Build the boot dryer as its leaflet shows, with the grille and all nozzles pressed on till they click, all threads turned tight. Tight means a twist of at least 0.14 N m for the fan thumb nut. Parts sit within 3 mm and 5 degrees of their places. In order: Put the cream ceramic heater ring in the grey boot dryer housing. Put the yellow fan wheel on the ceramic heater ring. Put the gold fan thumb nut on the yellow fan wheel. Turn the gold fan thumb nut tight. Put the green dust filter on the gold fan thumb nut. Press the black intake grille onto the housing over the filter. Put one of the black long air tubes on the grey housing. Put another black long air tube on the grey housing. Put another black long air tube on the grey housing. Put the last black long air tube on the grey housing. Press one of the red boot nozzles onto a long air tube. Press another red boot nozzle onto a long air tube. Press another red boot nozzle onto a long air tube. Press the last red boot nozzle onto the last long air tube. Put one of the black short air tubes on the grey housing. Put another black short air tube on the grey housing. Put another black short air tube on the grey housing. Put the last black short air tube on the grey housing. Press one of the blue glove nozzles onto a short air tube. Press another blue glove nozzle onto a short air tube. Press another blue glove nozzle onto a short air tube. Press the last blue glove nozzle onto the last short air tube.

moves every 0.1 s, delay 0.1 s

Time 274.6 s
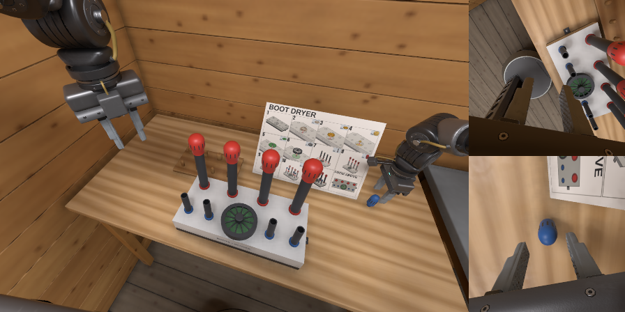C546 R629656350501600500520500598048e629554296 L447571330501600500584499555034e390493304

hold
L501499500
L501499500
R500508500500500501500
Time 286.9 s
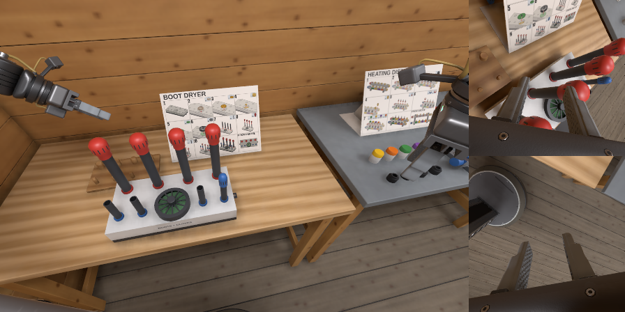C546 R580570310500600501566499575040e625491268 L408588375562573530573462443044e354536292

B554500499
B560500499
B565500500
B565501502
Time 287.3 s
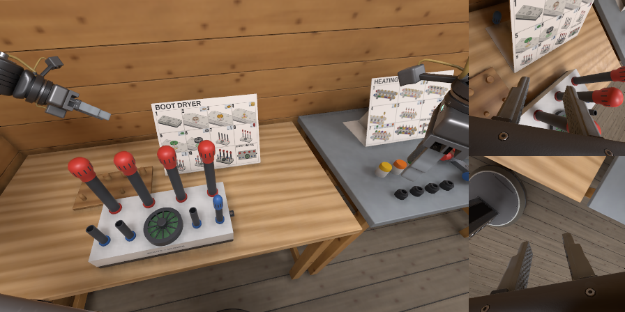C546 R580571310500600500566500575040e625491266 L408588375561573530573462443044e354536291

B564501501
B557500500
B549500499
B539500500
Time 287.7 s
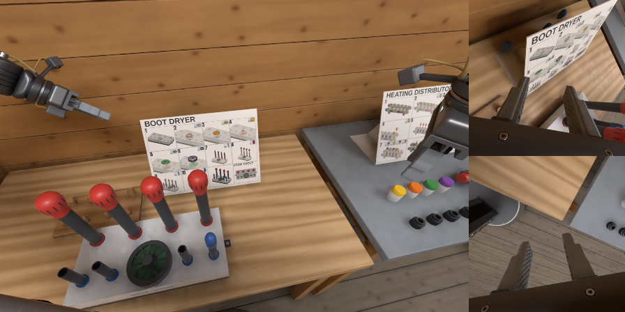C547 R580571310500600500566500575040e625491265 L408589375561573529573461444044e354536289

B526500501
B513500500
hold
hold
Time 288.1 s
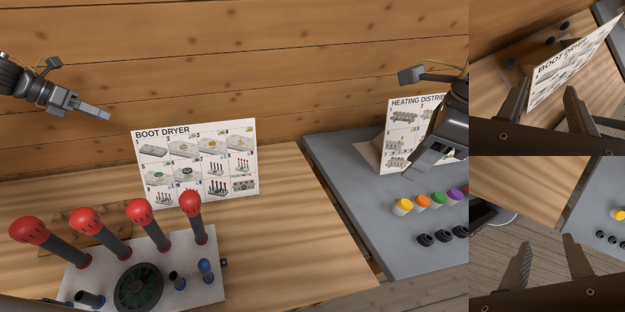C547 R580571309500600500566500575040e624491265 L408589375561573529573461444044e354536289

hold
hold
hold
hold
